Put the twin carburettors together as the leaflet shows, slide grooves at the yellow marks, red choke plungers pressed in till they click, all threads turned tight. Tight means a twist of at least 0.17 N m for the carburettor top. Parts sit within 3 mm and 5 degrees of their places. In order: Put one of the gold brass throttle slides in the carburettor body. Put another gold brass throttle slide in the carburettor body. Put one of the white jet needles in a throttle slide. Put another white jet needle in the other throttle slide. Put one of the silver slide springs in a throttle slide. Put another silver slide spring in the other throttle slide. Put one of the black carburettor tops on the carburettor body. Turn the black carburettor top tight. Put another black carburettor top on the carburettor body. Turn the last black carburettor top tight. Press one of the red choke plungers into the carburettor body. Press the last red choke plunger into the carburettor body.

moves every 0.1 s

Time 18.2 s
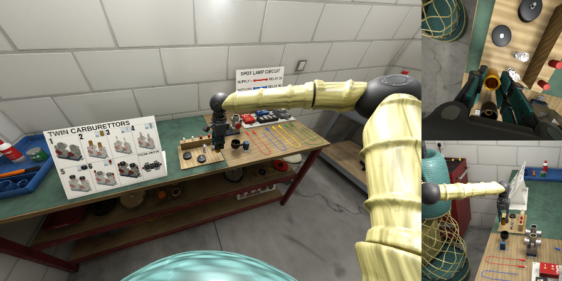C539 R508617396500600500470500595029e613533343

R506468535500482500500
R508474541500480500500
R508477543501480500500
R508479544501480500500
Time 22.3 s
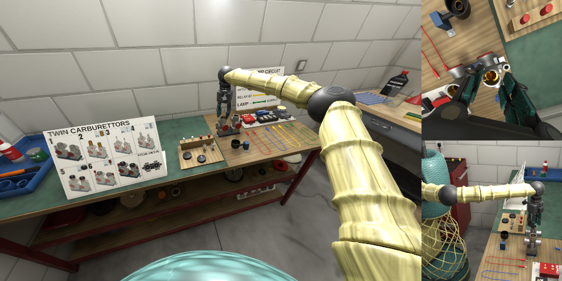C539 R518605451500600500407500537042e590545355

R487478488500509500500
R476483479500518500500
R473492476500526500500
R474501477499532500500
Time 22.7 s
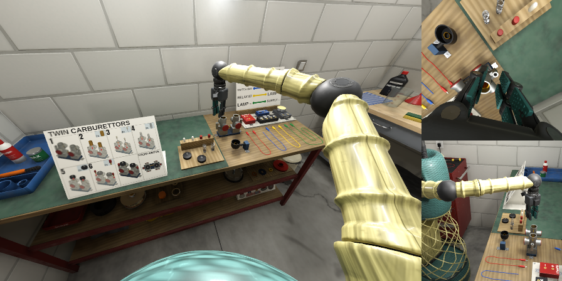C539 R509599443500600500423500564028e590539354

R475505478499535501500
R475506478500535501500
R475505478500535500500
R475505478499535500500
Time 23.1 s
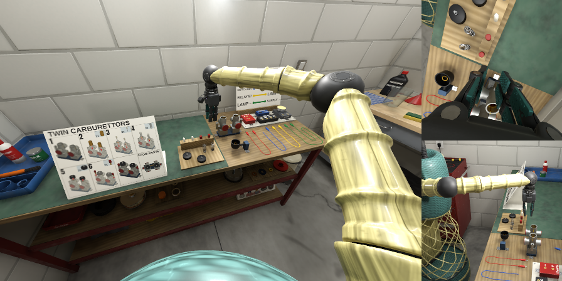C539 R498602433500600501466500594028e587534353

R475506478499535501500
R476506478500535501500
R476505478500535500500
R474505478500535500500
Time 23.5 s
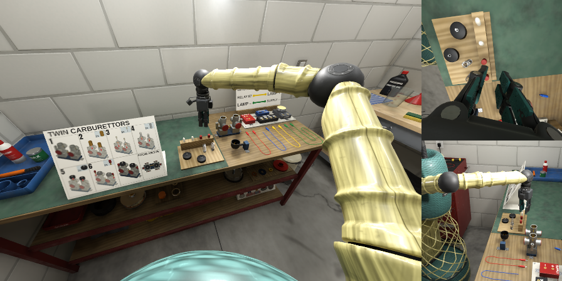C539 R487604424500600501518499598028e583529353

R474507478499535500500
R476507478499534501500
R478512479500530501500
R481516482500523500500
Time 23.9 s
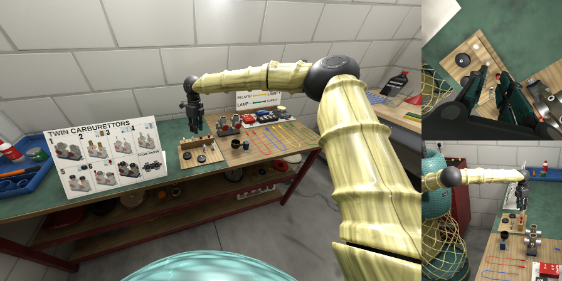C539 R477609414500600500561500579028e577525352

R487516489500512500500
R495514497500504500500
R500510500
R500507500
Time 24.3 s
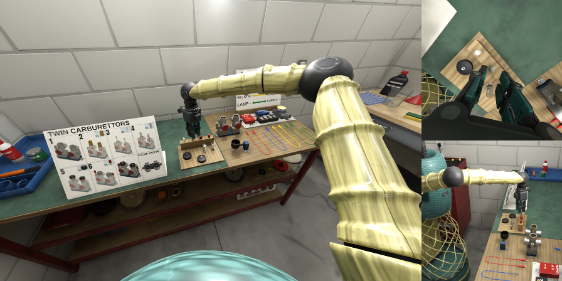C539 R475615412500600500567500574028e574526353

R500504499
R500502499
hold
R500500500
hold
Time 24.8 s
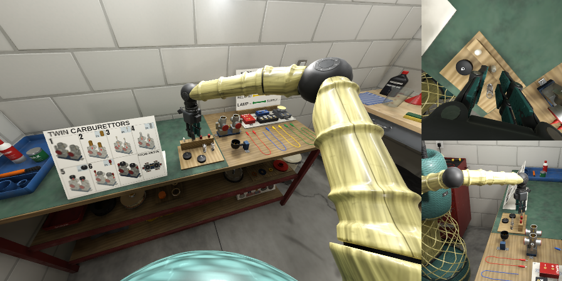C539 R475615412500600500567500575028e575526353

hold
R498503498500513500500
R498506497500524500500
R498509498500518500500
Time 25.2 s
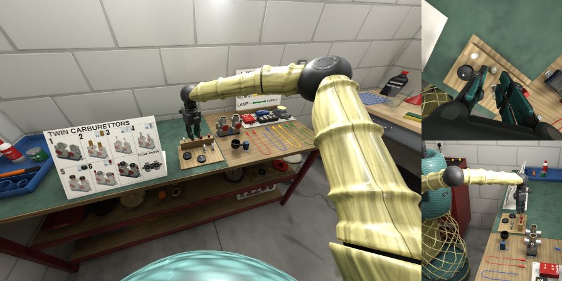C539 R475617412500600500581500559028e574525353

R499510499
R500510500
R500507500
R499504499
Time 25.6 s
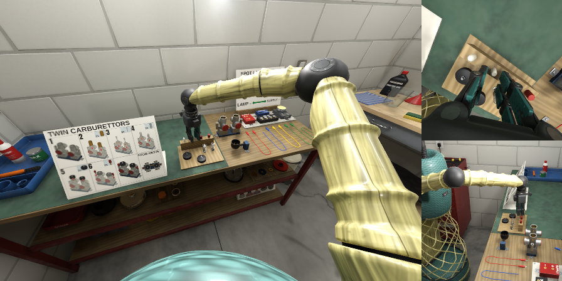C539 R474621411500600500582500557028e573527353

R499502499500500500481
R500501500
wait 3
R500500500500500500497
hold
hold
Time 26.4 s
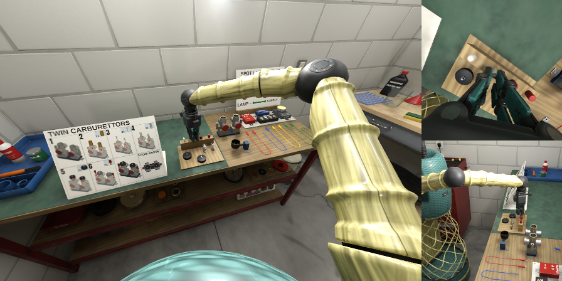C539 R474621411500600500582500557011e573527353

hold
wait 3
R500491500
R500479500
R500466500
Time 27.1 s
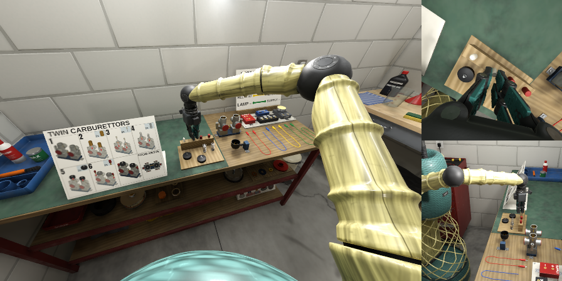C539 R475616412500600500582500557011e573525353

R501457499
R504452502500502500500
R511454506500503500500
R524464515500504500500
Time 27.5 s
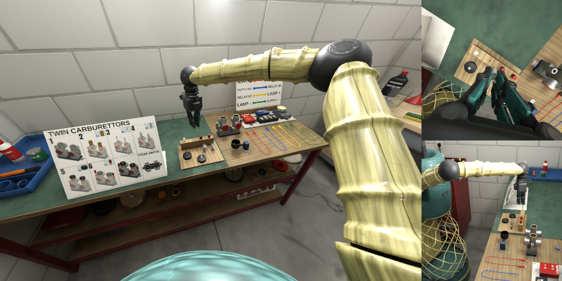C539 R478596414500600500584500554011e576517349

R536477523500505500500
R543487527499506500500
R544491529500506500500
R544492528500506500500
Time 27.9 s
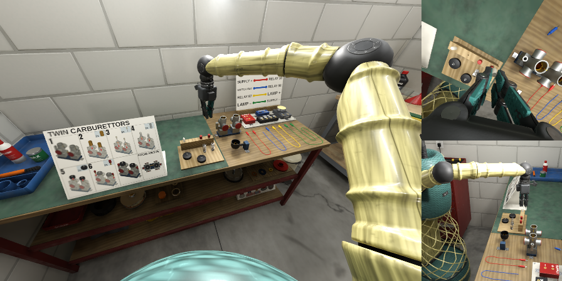C539 R496590426500600500588500547011e584516346

R544491527500506500500
R545492528500506499500
R544492528501506499500
R543492528501505500500
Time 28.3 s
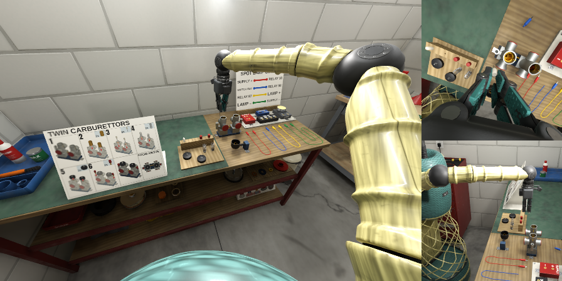C539 R516586438500600500592500539011e591518345

R544491528500505500500
R544491528500506499500
R543493527500506499500
R536499523501505499500
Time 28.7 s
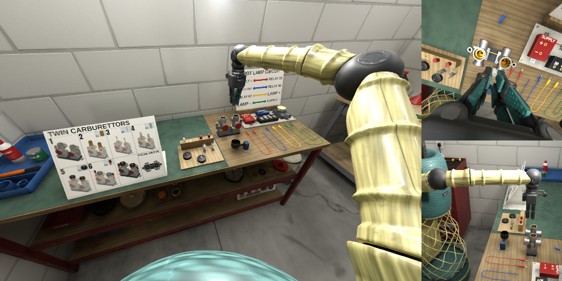C539 R535583450500600499595501531011e594522346

R529505517501503500500
R517510510501502500500
R506512505
R499510501500500499500
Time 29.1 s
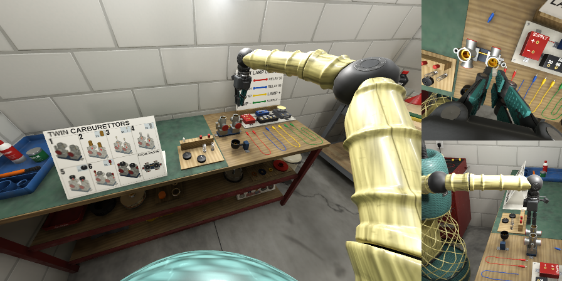C539 R541588454500600500596500528011e596525347

R498506500
R499503499
R500502499
hold
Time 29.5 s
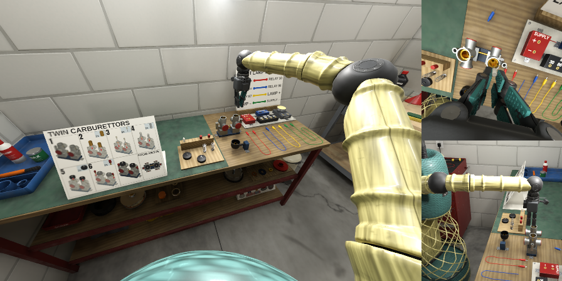C539 R541589454500600500596500528011e596526347

hold
hold
hold
R500503500
R500509500
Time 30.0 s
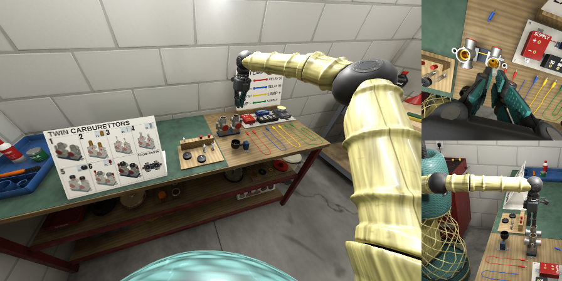C539 R541590454500600500596500528011e596526347

R500520500
R500528500
R500531500
R500529500
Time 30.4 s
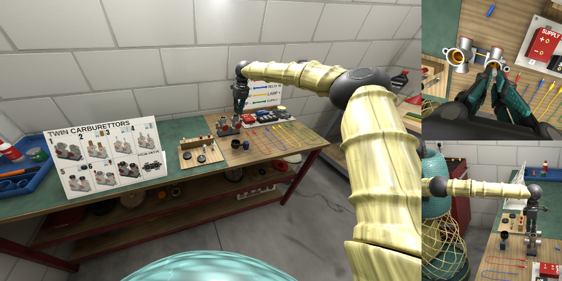C539 R541602454500600500596500529011e597531349

R499520500
R499512500
R499506499
R500504499
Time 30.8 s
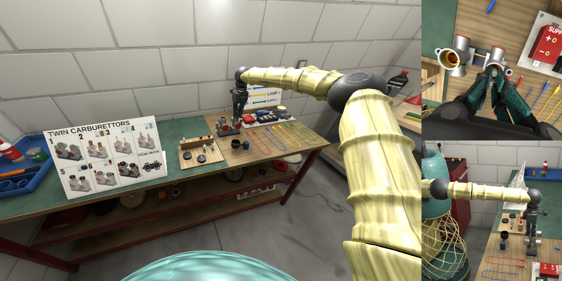C539 R541607454500600500596500528011e598533350

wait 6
R499499500
hold
hold
hold
R500500500500500500513
hold
hold
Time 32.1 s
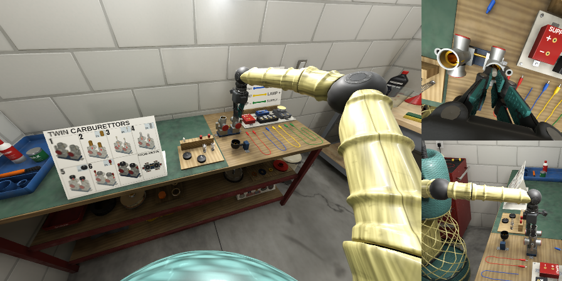C539 R541608454500600500596500528011e598534350

hold
hold
hold
hold
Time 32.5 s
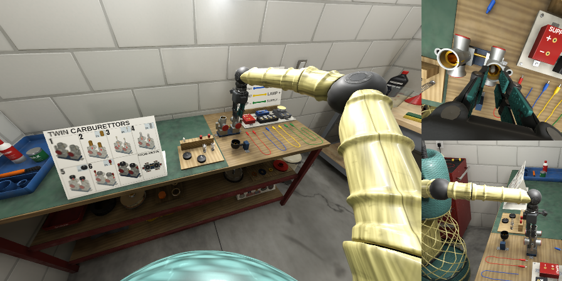C539 R541608454500600500596500528024e598534350

hold
hold
hold
hold
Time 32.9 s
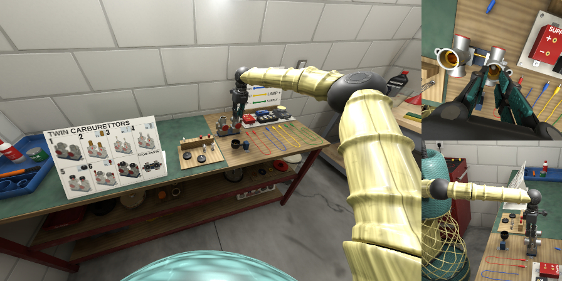C539 R541608454500600500596500528024e598534350

hold
hold
R499490499
R496480498500500500504
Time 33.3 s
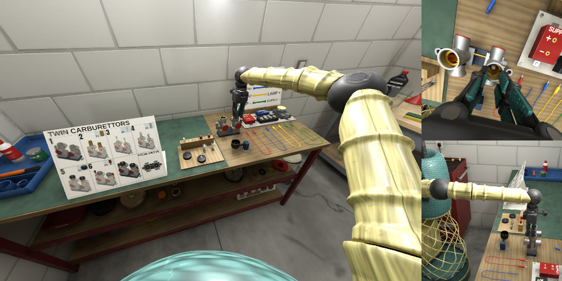C539 R541606454500600500596500528024e598533349

R485476491
R472481483
R462491478
R458500476
